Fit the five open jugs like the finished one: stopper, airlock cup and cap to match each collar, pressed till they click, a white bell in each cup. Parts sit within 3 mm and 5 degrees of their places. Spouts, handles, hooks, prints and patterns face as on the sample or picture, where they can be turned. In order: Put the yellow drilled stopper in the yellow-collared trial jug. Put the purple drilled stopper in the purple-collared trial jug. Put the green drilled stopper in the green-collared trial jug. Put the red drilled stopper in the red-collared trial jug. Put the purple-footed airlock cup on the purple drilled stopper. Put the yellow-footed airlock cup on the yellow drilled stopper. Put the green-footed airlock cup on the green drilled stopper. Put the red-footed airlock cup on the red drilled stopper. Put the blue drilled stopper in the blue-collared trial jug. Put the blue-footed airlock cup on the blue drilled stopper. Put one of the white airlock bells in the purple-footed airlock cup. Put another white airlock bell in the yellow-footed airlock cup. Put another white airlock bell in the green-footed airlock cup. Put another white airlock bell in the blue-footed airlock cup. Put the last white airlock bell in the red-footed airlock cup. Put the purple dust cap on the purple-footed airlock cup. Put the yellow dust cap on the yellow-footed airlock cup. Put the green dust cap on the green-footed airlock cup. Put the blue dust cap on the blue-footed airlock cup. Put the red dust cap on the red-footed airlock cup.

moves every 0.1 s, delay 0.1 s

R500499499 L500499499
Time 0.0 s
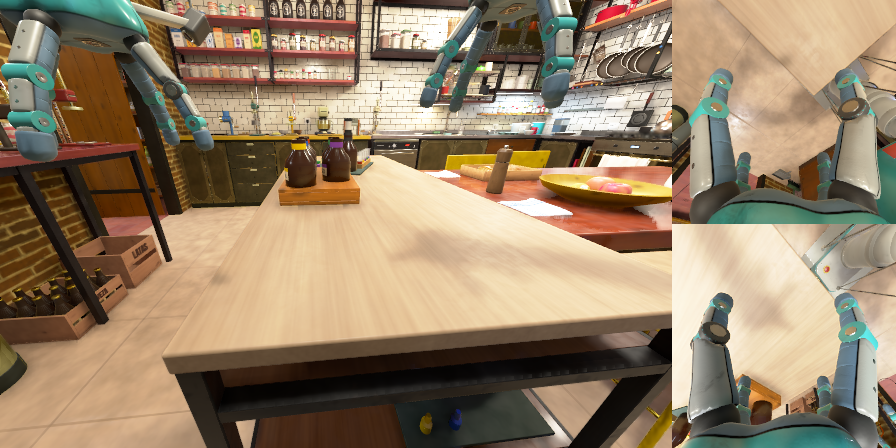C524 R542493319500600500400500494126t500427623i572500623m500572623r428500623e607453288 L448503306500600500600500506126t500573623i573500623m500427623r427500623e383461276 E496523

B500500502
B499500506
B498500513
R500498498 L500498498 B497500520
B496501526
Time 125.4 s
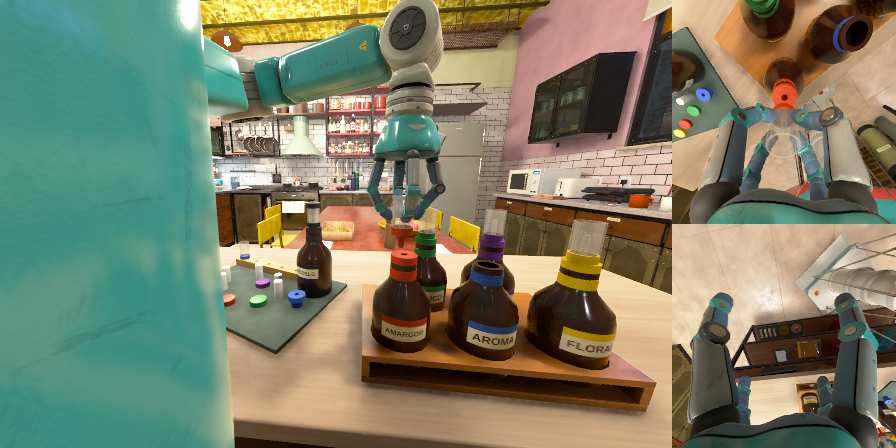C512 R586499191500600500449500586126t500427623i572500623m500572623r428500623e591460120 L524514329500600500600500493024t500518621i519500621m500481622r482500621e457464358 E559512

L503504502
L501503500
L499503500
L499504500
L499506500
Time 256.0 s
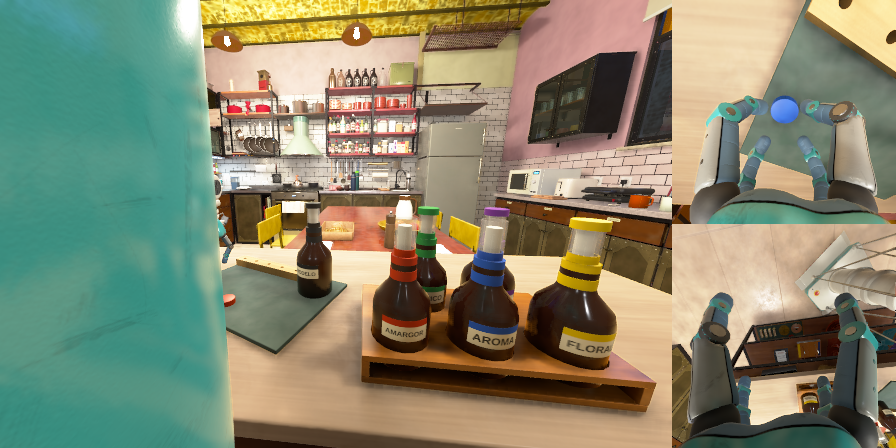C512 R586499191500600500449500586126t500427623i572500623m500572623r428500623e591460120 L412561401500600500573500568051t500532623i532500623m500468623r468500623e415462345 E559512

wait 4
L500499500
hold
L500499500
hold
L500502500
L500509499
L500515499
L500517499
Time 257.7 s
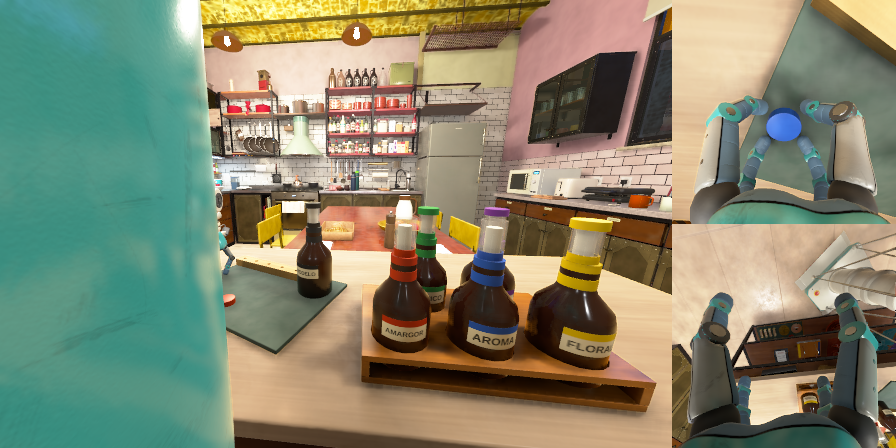C512 R586499191500600500449500586126t500427623i572500623m500572623r428500623e591460120 L412570401500600500573500568051t500532623i532500623m500468623r468500623e420466349 E559512

Lt500496500i496500500m500504500r504500500
Lt500488500i488500500m500511500r511500500
Lt500488500m500511500r511500500
Lt500496500i497500500m500503500r504500500
Lt500491495i485500493m500515493r515500494
Lt500478487i468500480m500532480r531500481
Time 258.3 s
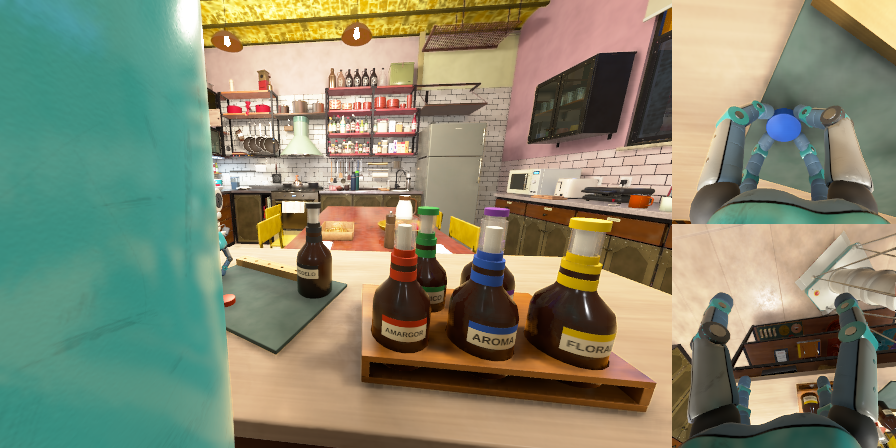C512 R586499191500600500449500586126t500427623i572500623m500572623r428500623e591460120 L412570401500600500573500568036t500524624i524500624m500475623r475500623e420466349 E559512

Lt500468478i458500465m500543465r542500466
Lt500470479m500542467r541500467
Li460500468m500541469r540500469
Lt500471480
hold
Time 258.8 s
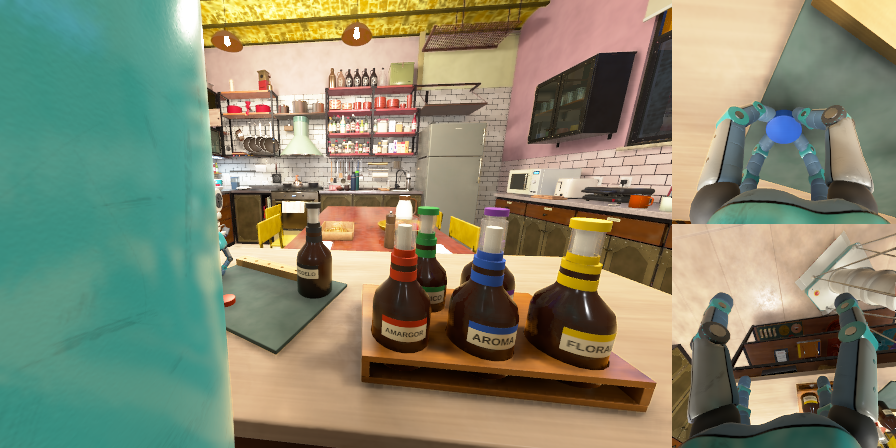C512 R586499191500600500449500586126t500427623i572500623m500572623r428500623e591460120 L412570401500600500573500568030t500521621i521500621m500477621r478500621e420466349 E559512

hold
L500492500
L500483500
L500472499
L501464499
L501454499
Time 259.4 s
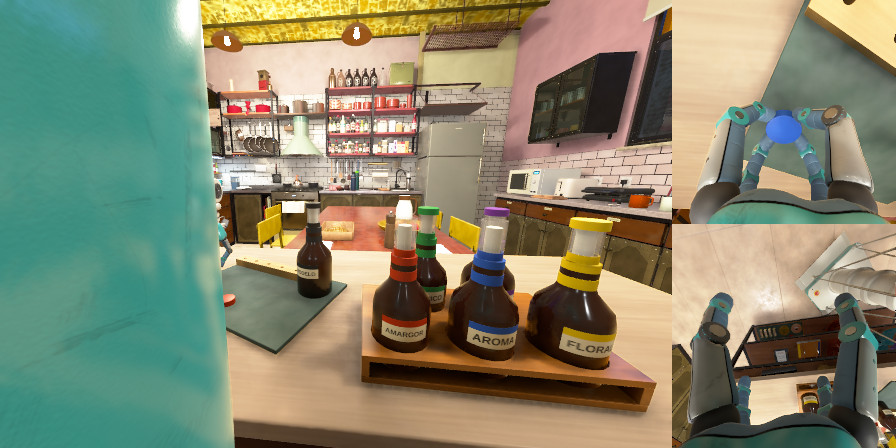C512 R586499191500600500449500586126t500427623i572500623m500572623r428500623e591460120 L412561401500600500573500568030t500521621i521500621m500477621r478500621e416463346 E559512

L503447498
L510446494
L520450489
L530459484500500499500
L538469479
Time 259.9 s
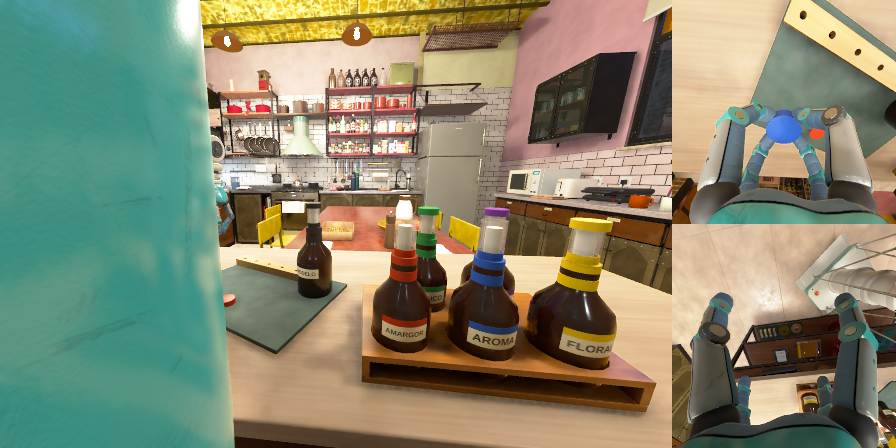C512 R586499191500600500449500586126t500427623i572500623m500572623r428500623e591460120 L418535397500600501574500568030t500521621i521500621m500477621r478500621e405453333 E559512

L545478475
L548484474
L548487474
L548488473
L548488473499500499500e503502505
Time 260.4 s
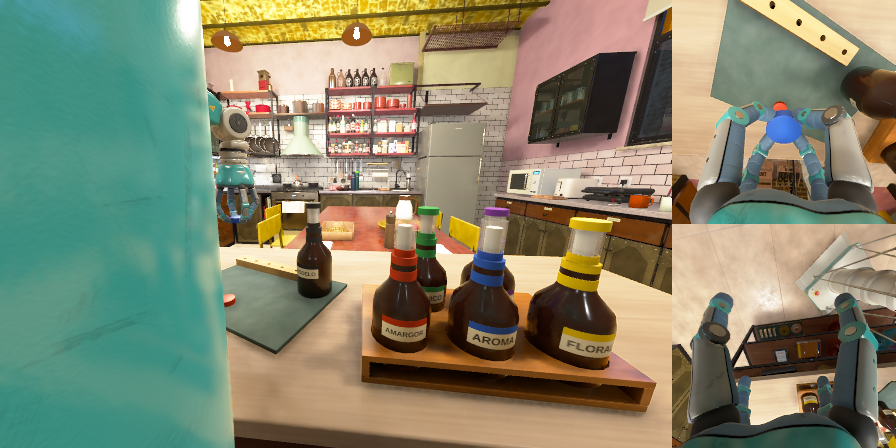C512 R586499191500600500449500586126t500427623i572500623m500572623r428500623e591460120 L442525384499600501574500568030t500521621i521500621m500477621r478500621e403448327 E559512

L548488473e505505509
L549488473e508505512
L548488473
L548487473
L548487473
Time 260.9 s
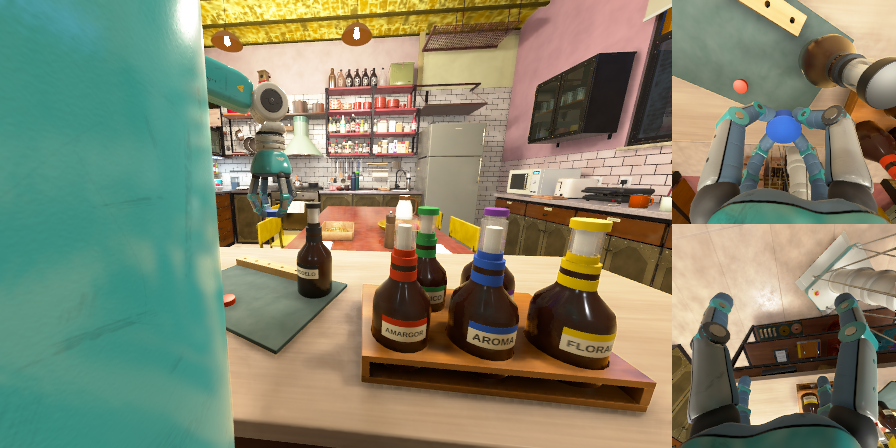C512 R586499191500600500449500586126t500427623i572500623m500572623r428500623e591460120 L468519369500600501574500567030t500521621i521500621m500477621r478500621e406449332 E559512

L549487473
L548488473
L548488473
L548487473499499499500
L547487473
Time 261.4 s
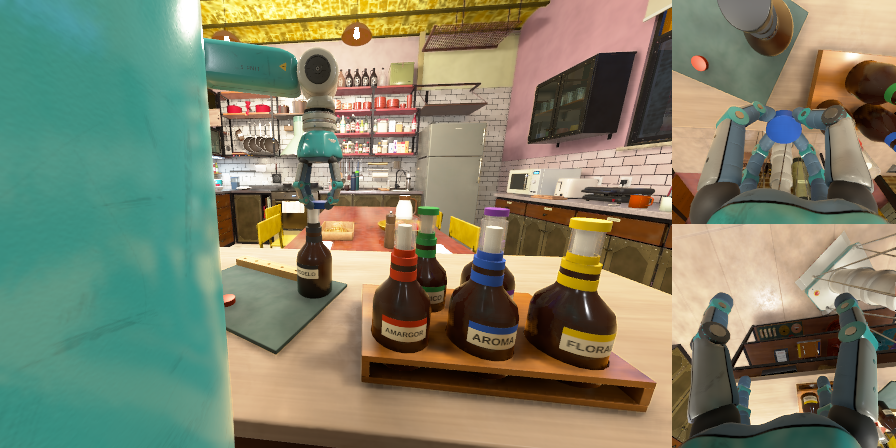C512 R586499191501600500449500586126t500427623i572500623m500572623r428500623e591460120 L495512354500600501574500568030t500521621i521500621m500477621r478500621e420455346 E559512

L547487473499500500500e549512522
L548488473e554509518
L548488472
L548488472
L547487473
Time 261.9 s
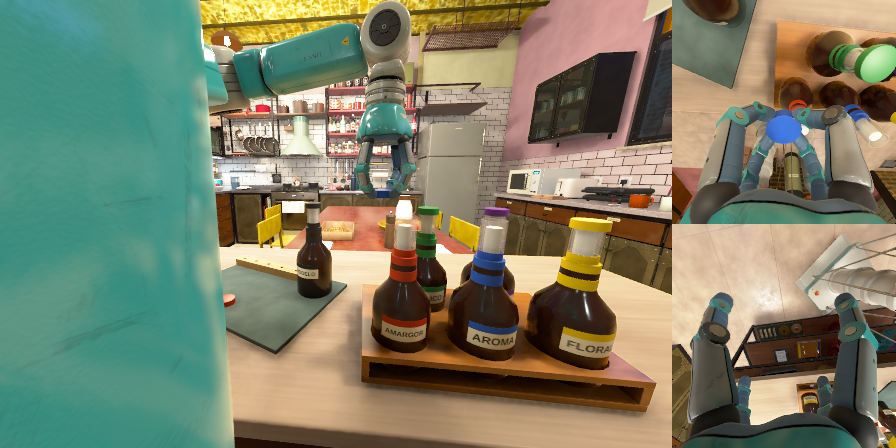C512 R586499191501600500449500586126t500427623i572500623m500572623r428500623e591460120 L520506340500600500574500568030t500521621i521500621m500477621r478500621e447461356 E559512

L547487473
L547488473
L547492473
L546498474
L535509480
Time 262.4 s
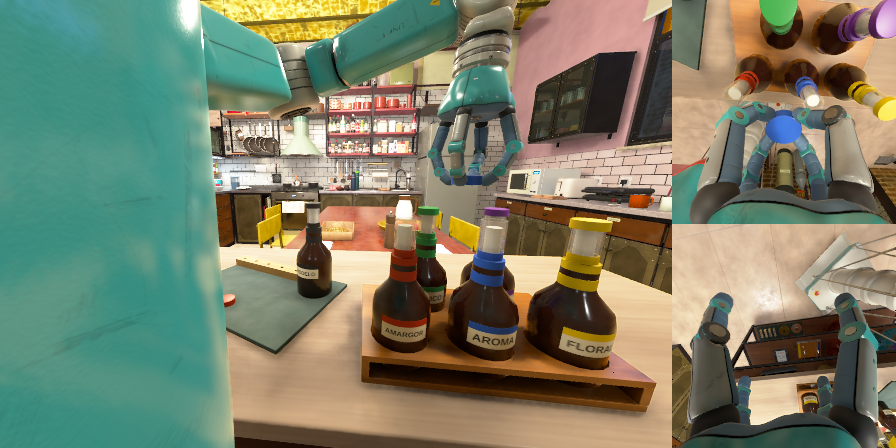C512 R586499191501600500449500586126t500427623i572500623m500572623r428500623e591460120 L546501325500600500574500568030t500521621i521500621m500477621r478500621e479463354 E559512

L521519487
L509521494e510507497
L502516498
L499507499
hold
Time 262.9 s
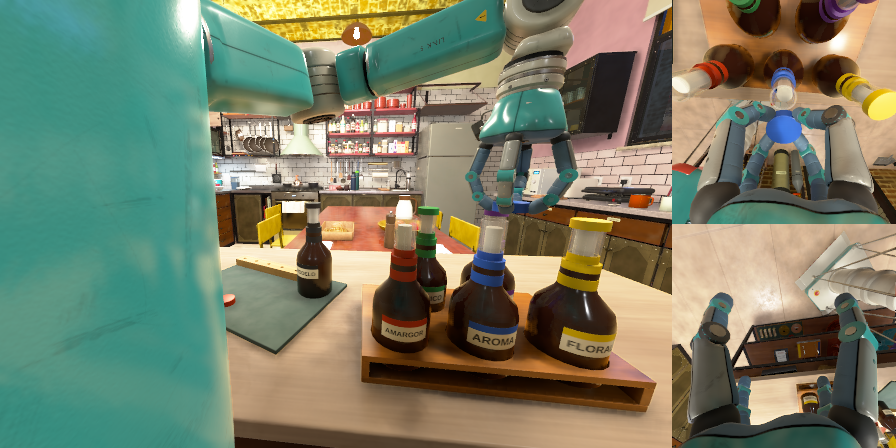C512 R586499191500600500449500586126t500427623i572500623m500572623r428500623e591460120 L555510320500600500573500568030t500521621i521500621m500477621r478500621e490466350 E559512

L499499500
Li460500469m500541468r540500468
L499499500
L499500504
L500501508
L500502512
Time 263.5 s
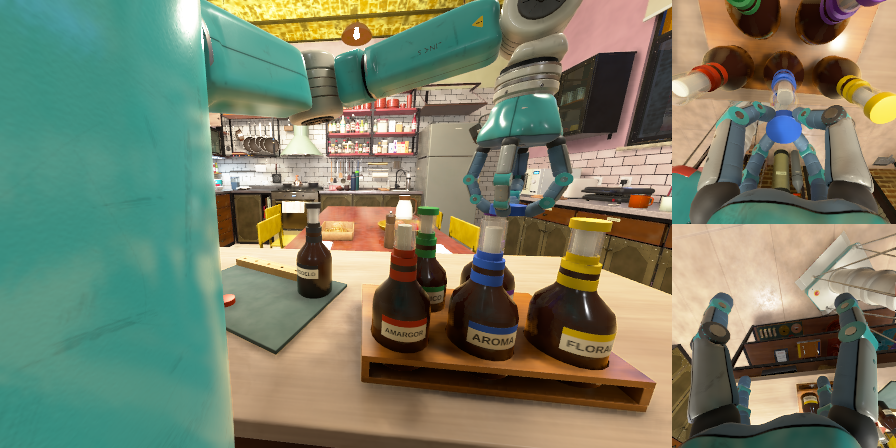C512 R586499191500600500449500586126t500427623i572500623m500572623r428500623e591460120 L555510321500600500573500568030t500521621i521500621m500477621r478500621e489466351 E559512

L500502513
L500502510
L499502505
L499502502
L499503500
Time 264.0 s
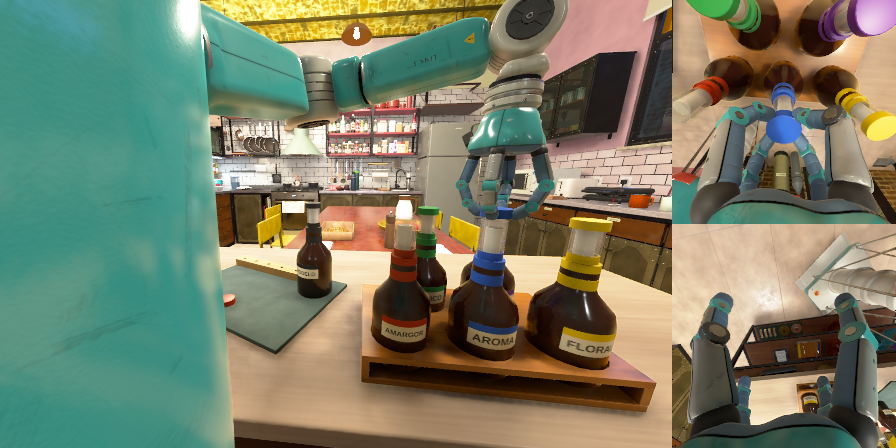C512 R586499191500600500449500586126t500427623i572500623m500572623r428500623e591460120 L555512326500600500573500568030t500521621i521500621m500477621r478500621e488468352 E559512

L499504500
L499504499
L500502499
hold
hold
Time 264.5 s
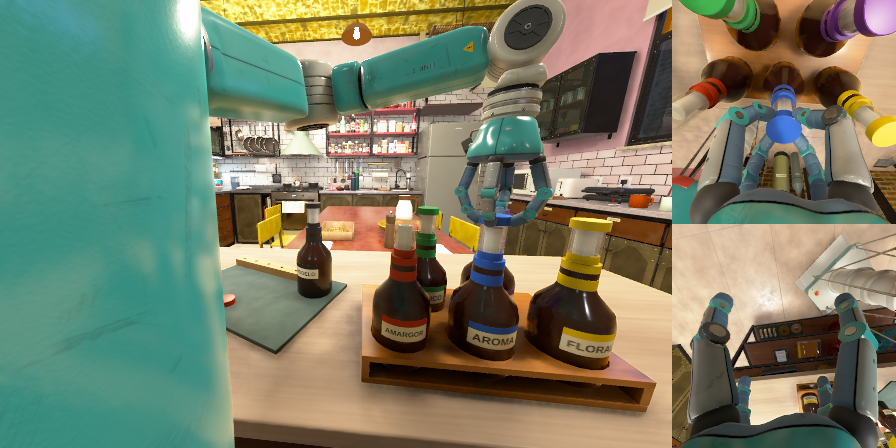C512 R586499191500600500449500586126t500427623i572500623m500572623r428500623e591460120 L555514326500600500573500568030t500521621i521500621m500477621r478500621e488469352 E559512

hold
L499503500
L499506500
L499508500
L499510500
L499513500
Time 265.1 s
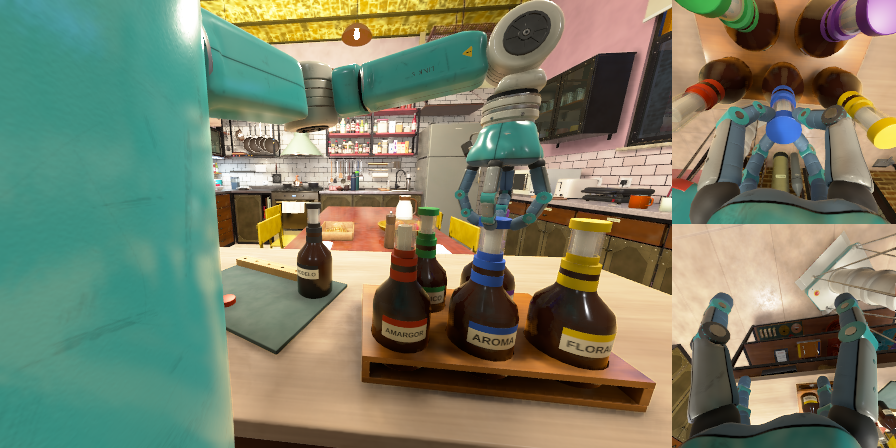C512 R586499191501600500449500586126t500427623i572500623m500572623r428500623e591461120 L555516326501600500573499568030t500521621i521500621m500477621r478500621e488469352 E559512

L499515500500500501500
L499515500
hold
hold
L499506500t500484492i476500488m500524488r523500488
L499499500t500501500i499500500m500501500r501500500
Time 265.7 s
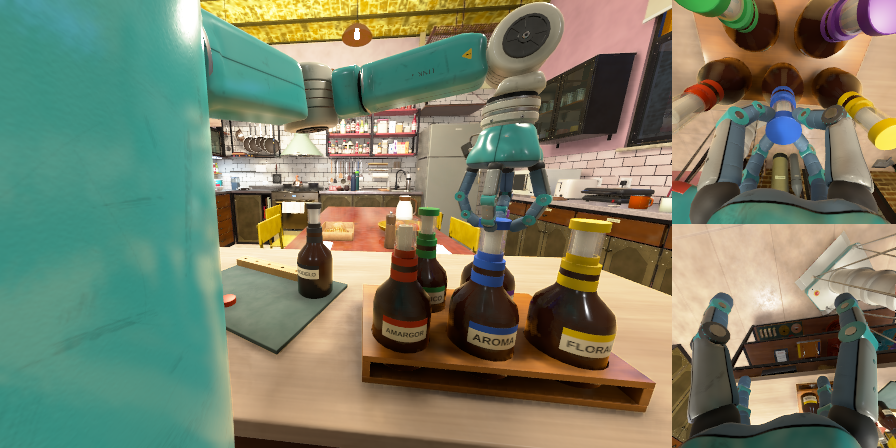C512 R586499191501600500449500586126t500427623i572500623m500572623r428500623e591461120 L556516327501600500573499568030t500521621i521500621m500478621r478500621e488470353 E559512

L499498500t500501500i501500500m500499500r499500500
Lt500502500i502500500m500498500r498500500
L499499500t500503500i503500500m500498500r498500500
L500498500t500506500i506500500m500495500r495500500
L500490500t500507501i507500501m500494501r493500501
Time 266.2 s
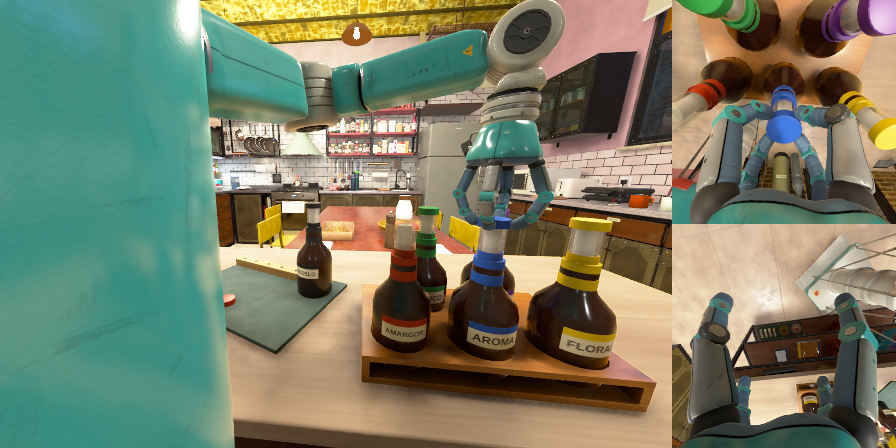C512 R586499191500600500449500586126t500427623i572500623m500572623r428500623e591460120 L555515326500600500573500568037t500525622i525500622m500474622r474500622e488469352 E559512

L499479500
L494469501i504500501
L486466504t500502501m500498501
L471474509
L457486514
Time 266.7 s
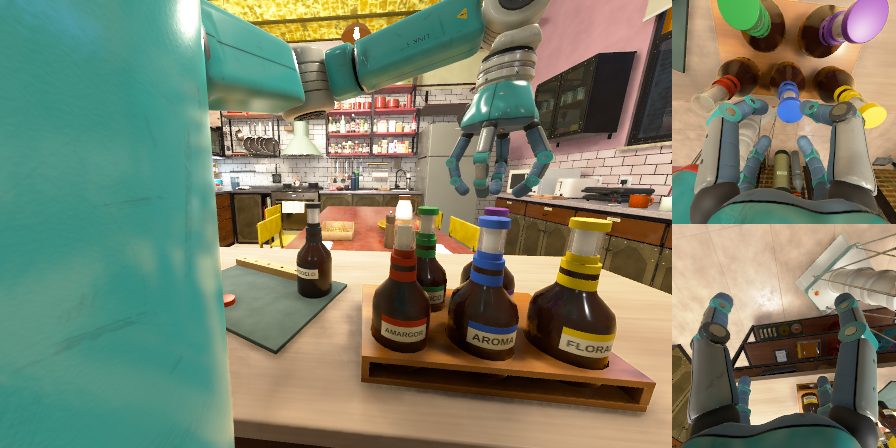C512 R586499191500600500449500586126t500427623i572500623m500572623r428500623e591460120 L551503328500600500573500568050t500532623i532500623m500469623r468500623e486464352 E559512

L450499517
L449508517
L449512516
L450513516
L450513517
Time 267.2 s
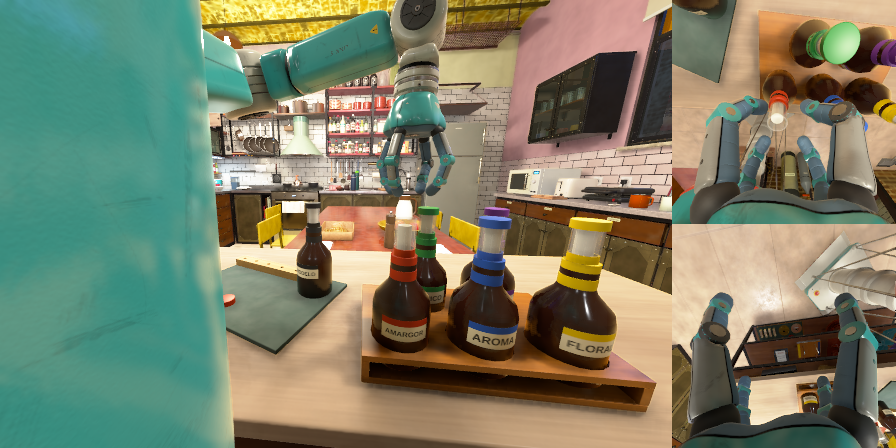C512 R586499191500600500449500586126t500427623i572500623m500572623r428500623e591460120 L525505337500600500573499568051t500532623i532500623m500468623r468500623e459463357 E559512

L450512517
L450512517
L450513516
L450513516
L450513517
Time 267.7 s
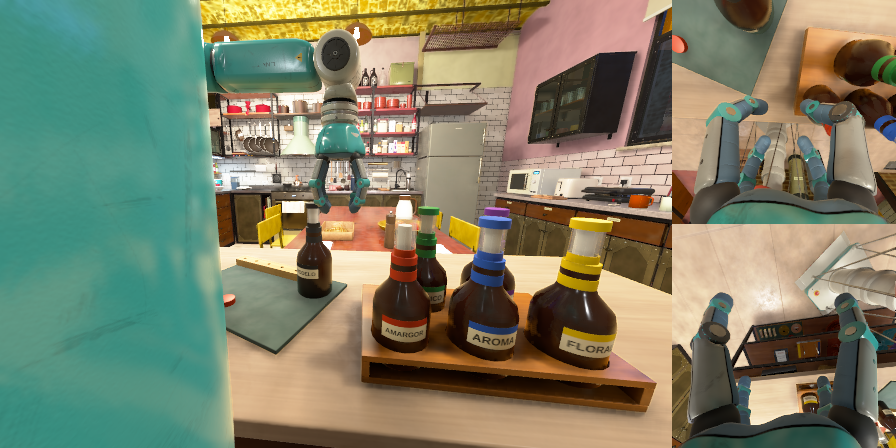C512 R586499191500600500449500586126t500427623i572500623m500572623r428500623e591460120 L498513346500600500574500568051t500532623i532500623m500468623r468500623e429458351 E559512

L450512518
L450512517e464485466
L450513517e469488467
L450513517e474489468
L450513517
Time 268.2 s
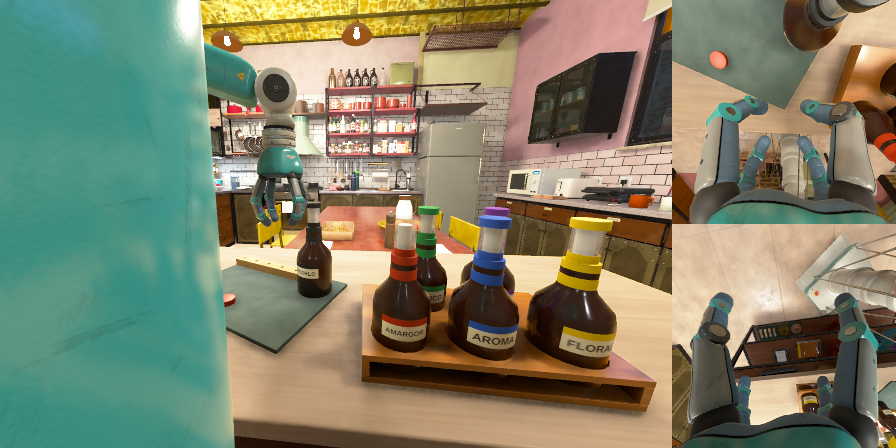C512 R586499191500600500449500586126t500427623i572500623m500572623r428500623e591460120 L471521356500600500573500568051t500532623i532500623m500468623r468500623e407449333 E559512

L450513517
L451515517
L453519516501500500500
L458528514
L465536511e499505504
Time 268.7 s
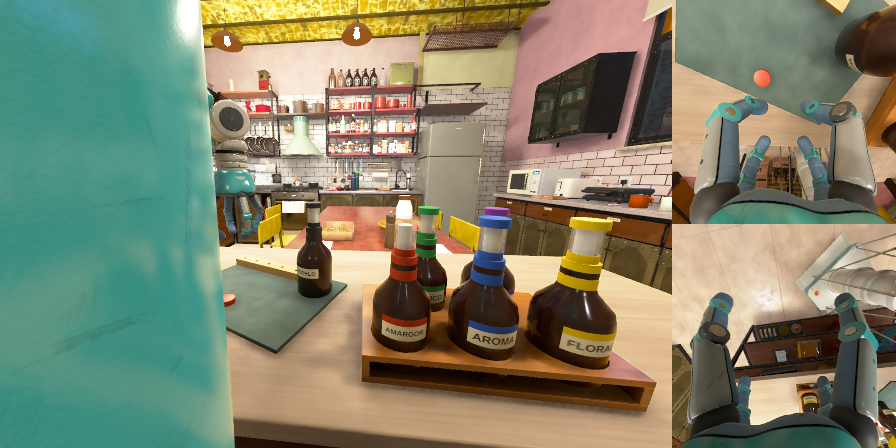C512 R586499191500600500449500586126t500427623i572500623m500572623r428500623e591460120 L446530365501600500573500568051t500532623i532500623m500468623r468500623e399445320 E559512

L476544508e504509515
L486547505e510510522
L493544501500500501500e513511524
L498536500e512511522
L500526499
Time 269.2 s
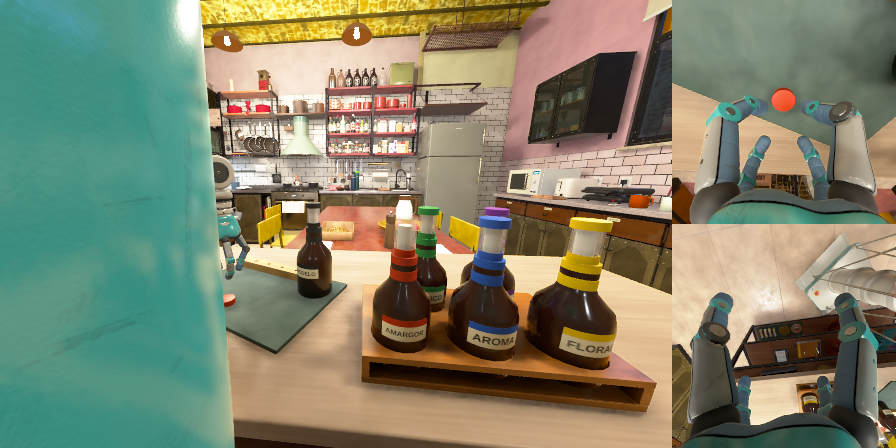C512 R586499191500600500449500586126t500427623i572500623m500572623r428500623e591460120 L436554368500600499573500568051t500532623i532500623m500468623r468500623e402449328 E559512

L500517500
L499508500
hold
L500499499
hold
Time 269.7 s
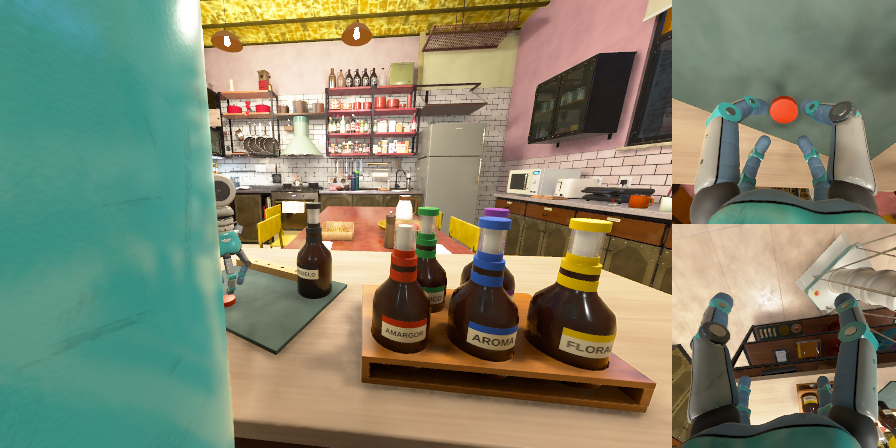C512 R586499191500600500449500586126t500427623i572500623m500572623r428500623e591461120 L436561368500600500573500568051t500532623i532500623m500468623r468500623e405452333 E559512

L500500500
L500505500
L499512499
L499516500
L499516500
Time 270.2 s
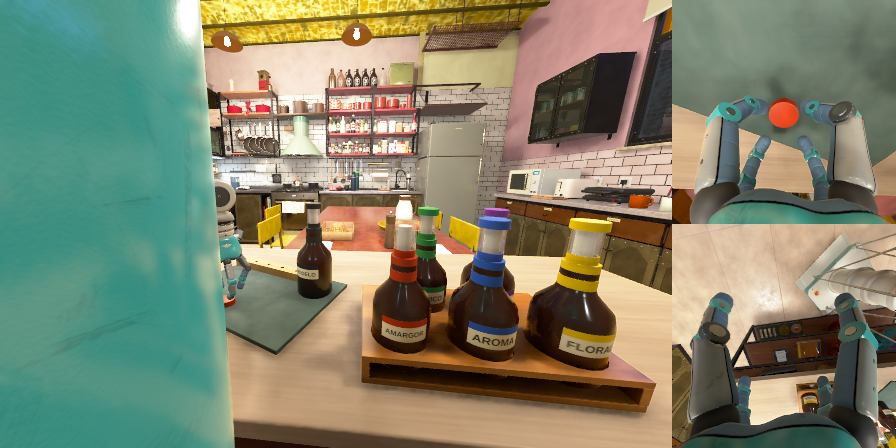C512 R586499191500600500449500586126t500427623i572500623m500572623r428500623e591461120 L436565368500600500573500568051t500532623i532500623m500468623r468500623e407453335 E559512

L500512500
L500507500
L499503500
hold
hold
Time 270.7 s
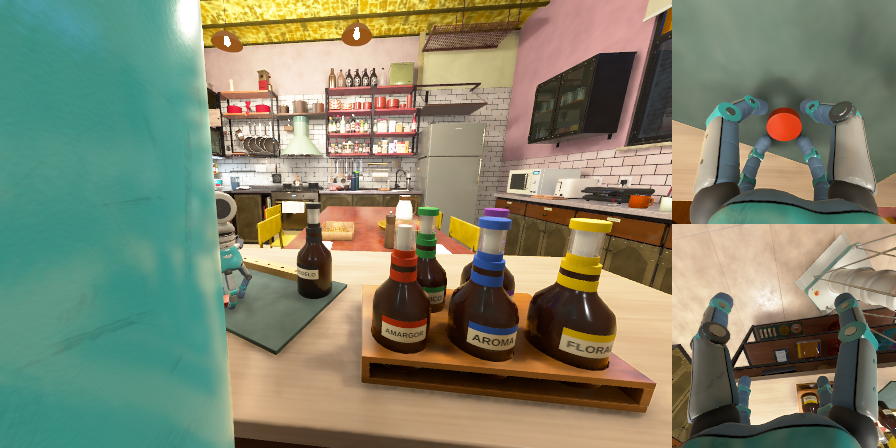C512 R586499191500600500449500586126t500427623i572500623m500572623r428500623e591461120 L436570368500600500573500568051t500532623i532500623m500468623r468500623e410456339 E559512

Lt500495500i496500500m500504500r503500501
Lt500488500i488500500m500512500r511500501
Lt500488500m500512500r511500500
Lt500496498i495500498m500506498r506500498
Lt500485493i479500490m500522489r521500490
Lt500474484i465500476m500537475r535500477
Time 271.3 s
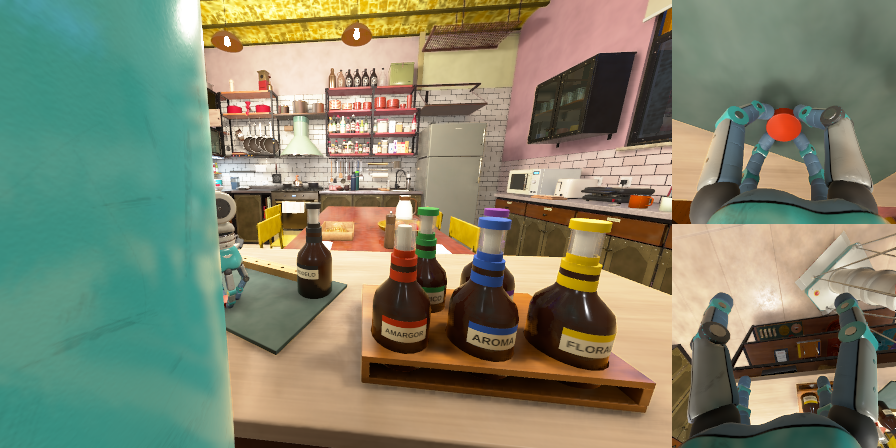C512 R586499191500600500449500586126t500427623i572500623m500572623r428500623e591461120 L436570368500600500573500568034t500524623i524500623m500476623r476500623e410456339 E559512

Lt500468478i458500466m500543465r542500467
Li459500467m500542466r540500468
Li460500468m500541467r540500469
Lt500470479
hold
L500498499
L501492499
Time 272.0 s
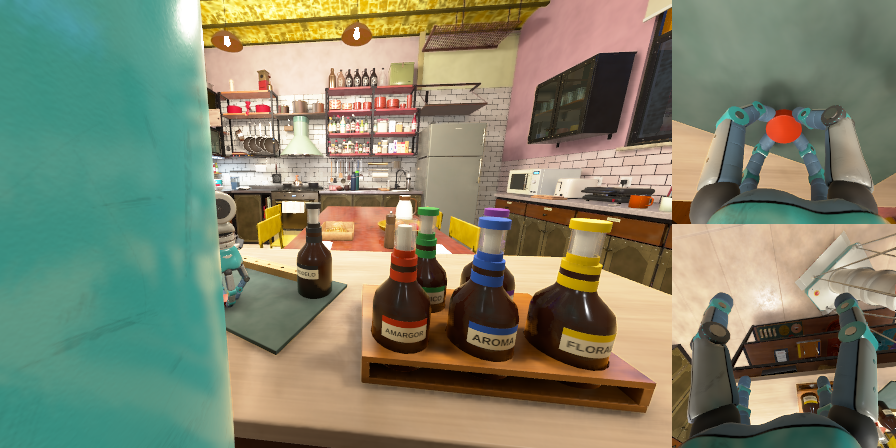C512 R586499191500600500449500586126t500427623i572500623m500572623r428500623e591461120 L436570368500600500573500568030t500521622i521500622m500478622r478500622e410456339 E559512

L502484499
L509477496
L517473491
L528469486
L536467483
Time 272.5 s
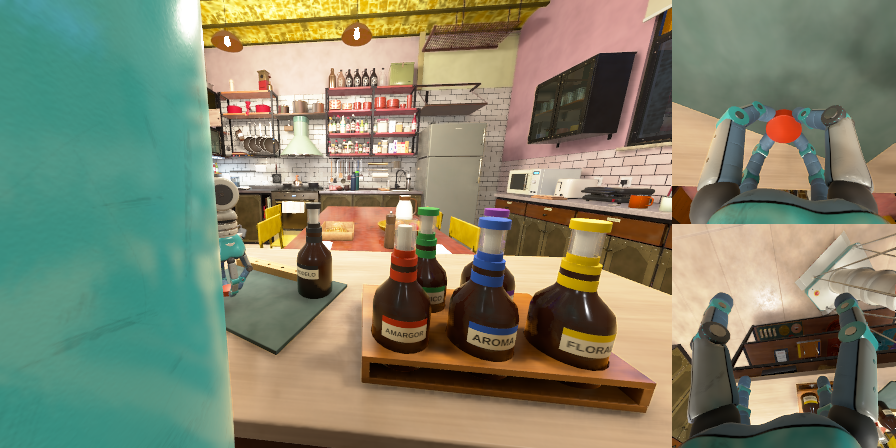C512 R586499191500600500449500586126t500427623i572500623m500572623r428500623e591461120 L440561366500600500573500568030t500521622i521500622m500478622r478500622e407452334 E559512

L539468481e495498494
L540469480e498502499
L541469480e502503504
L542470480e506504509
L541470480
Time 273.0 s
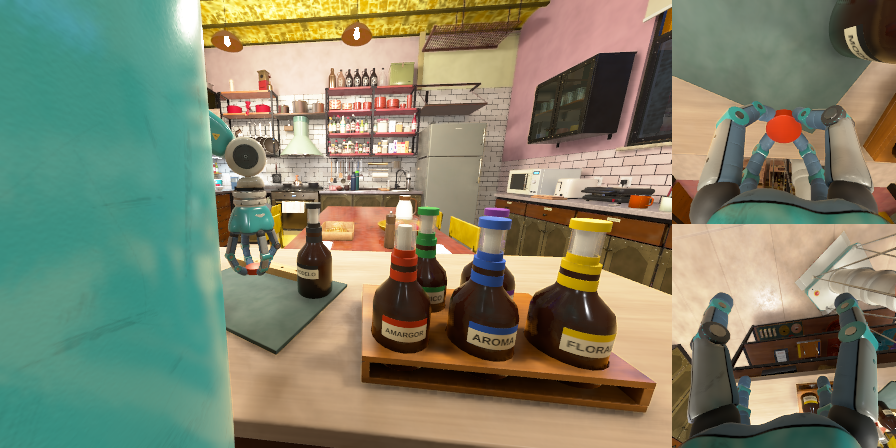C512 R586499191501600500449500586126t500427623i572500623m500572623r428500623e591460120 L461544356500600501573500568030t500521622i521500622m500478622r478500622e405451332 E559512

L541470480
L542470481
L543470482499500499500
L542470482
L541469480
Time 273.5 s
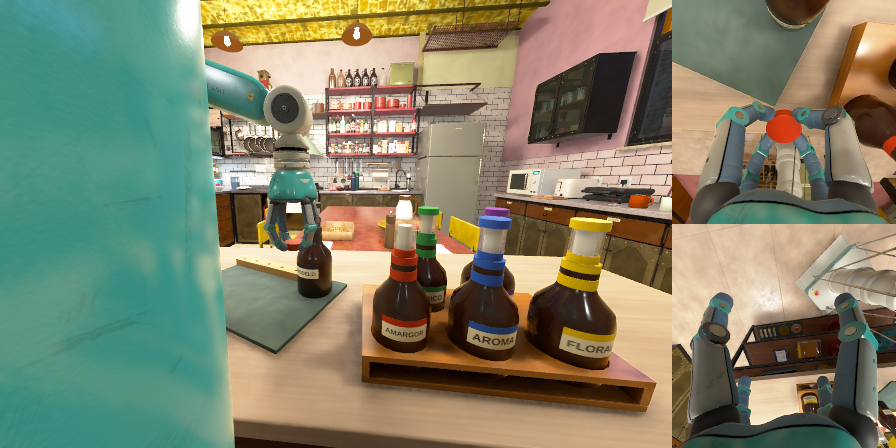C512 R586499191501600500449500586126t500427623i572500623m500572623r428500623e591460120 L483528345500600500573500568030t500521622i521500622m500478622r478500622e414454341 E559512

L540469478
L539470477
L539470479
L541470479e549500515
L542472479e554496510
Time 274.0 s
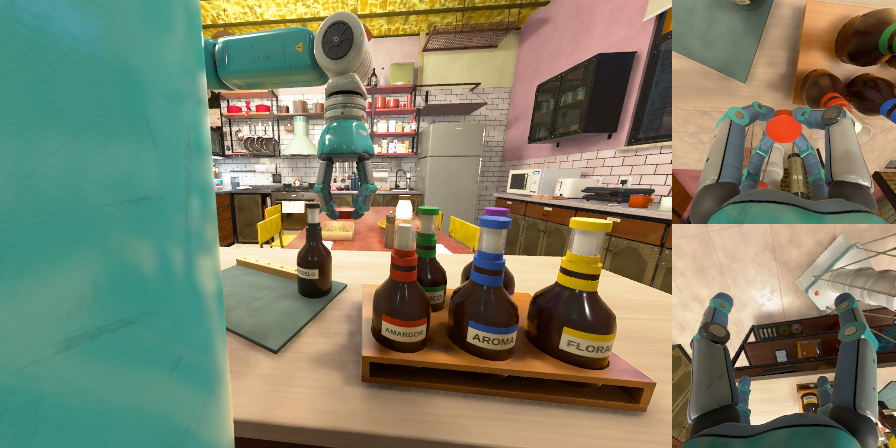C512 R586499191501600500449500586126t500427623i572500623m500572623r428500623e591460120 L505512334500600500573500568030t500521622i521500622m500478622r478500622e435458353 E559512

L542477479
L533494483
L522510488500500500500
L510516495
L503515498m501541466
